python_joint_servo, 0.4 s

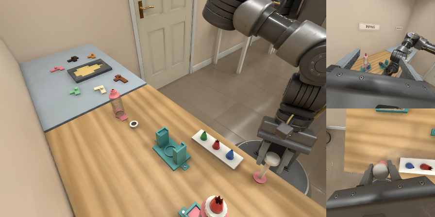R joints 100 9 -109 106 -69 -17 -3, 541 -57 96, 36 6 -93, 15 -99 0, 38. L joints 70 54 -29 139 -49 -10 -71, 471 137 459, 53 -84 -7, -84 -53 -9, 110. Torso joints 763. Base. Camera 903 -94 536, -54 -52 -67, -66 75 -6
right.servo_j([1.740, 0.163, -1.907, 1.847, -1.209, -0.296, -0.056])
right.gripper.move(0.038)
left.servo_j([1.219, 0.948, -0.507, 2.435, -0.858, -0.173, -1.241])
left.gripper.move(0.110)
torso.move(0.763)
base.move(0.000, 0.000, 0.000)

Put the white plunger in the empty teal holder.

right.servo_j([1.772, 0.167, -1.886, 1.858, -1.229, -0.263, -0.046])
right.gripper.move(0.028)
